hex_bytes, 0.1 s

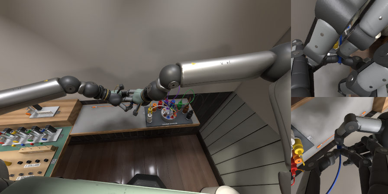R -64 429 374, -46 77 44, -82 -56 12, 0, tips 0 -8 143, 23 55 151, 0 8 146, -23 48 150. L -77 456 381, 78 61 15, 15 5 -99, 4, tips 0 13 129, 23 -84 143, 0 -9 131, -23 -78 145. Base. Camera 1511, 0 72 69, 100 0 0

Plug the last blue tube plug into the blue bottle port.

800800800800800800FFF8007598338008008008008E1879800800800800800800800800800FFF800800800800800800800800800800800800800800800
